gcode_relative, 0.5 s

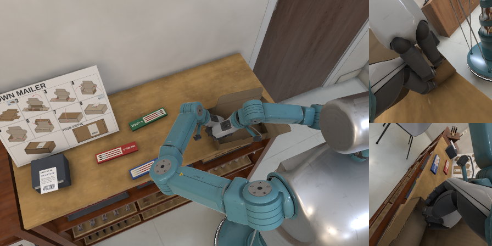R 407 123 879, 18 -15 -97, 23 97 -11, 10, tips 15 32 124, 21 53 123, 4 61 125. L 450 125 831, 0 1 -100, 13 99 1, 3, tips 15 -39 123, 21 -57 125, 3 -58 124. Base. Camera -40 516 1964, 45 -23 -87, -40 -91 3

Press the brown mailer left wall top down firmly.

T1 G91 G1 X-0.8 Y-5.6 Z18.1 A0.0 B0.0 C0.0 S53.3
T1 M100 (thumb) -0.1 -16.1 0.0
T1 M100 (index) 0.9 30.9 -4.7
T1 M100 (middle) 0.0 16.0 -0.3
T2 G91 G1 X0.0 Y0.0 Z0.0 A0.0 B0.0 C0.0 S0.0
